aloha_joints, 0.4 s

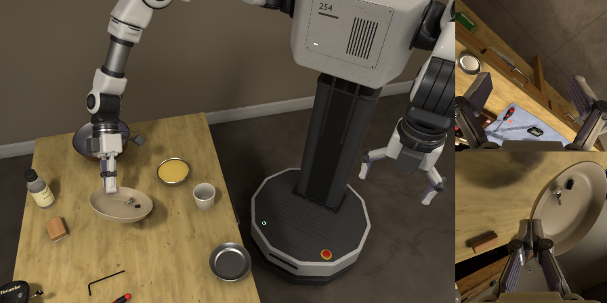R joints 111 25 76 80 -35 -83, 729 -353 97, 60 47 -65, 0 81 58, 2. L joints 149 0 95 0 -54 0, 563 247 318, 0 0 -100, 0 100 0, 96. Torso joints 777. Camera 1070 217 850, -58 -37 -73, -53 85 -1
[2.609, -0.001, 1.666, 0.000, -0.941, 0.000, 1.00, 1.940, 0.440, 1.325, 1.390, -0.608, -1.441, 0.02, 0.777]

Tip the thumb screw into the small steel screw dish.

[2.608, 0.000, 1.666, -0.001, -0.940, 0.000, 1.00, 1.936, 0.399, 1.323, 1.412, -0.619, -1.481, 0.00, 0.777]
